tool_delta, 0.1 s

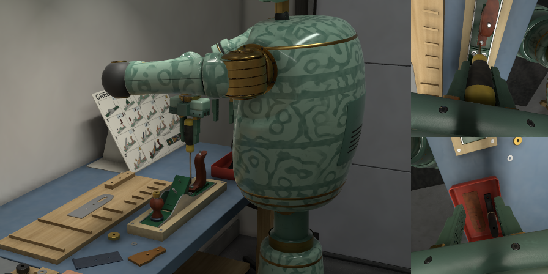R 59 523 1879, -1 100 0, -89 0 45, 44. L -45 535 1704, 0 100 -1, 87 0 -49, 29. Base. Camera 1616, 0 30 95, 100 0 0

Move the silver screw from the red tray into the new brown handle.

R499500500 L499501500498500440490 B500500500
